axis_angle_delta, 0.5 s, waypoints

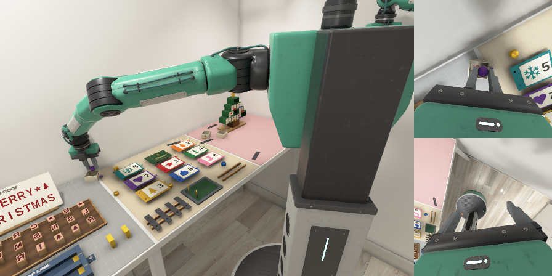R 492 -302 1245, 0 0 -100, 0 -100 0, 110. L 100 930 835, 17 6 -98, 32 -95 0, 25. Base. Camera -631 201 1366, 88 20 -43, 20 -98 -6

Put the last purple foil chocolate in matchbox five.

right position: 0.0 0.0 0.0
left position: -0.8 0.6 -0.7; rotation: 0.03 0.22 0.98 1.0; gripper: 2.3
base: 0.0 0.0 0.0
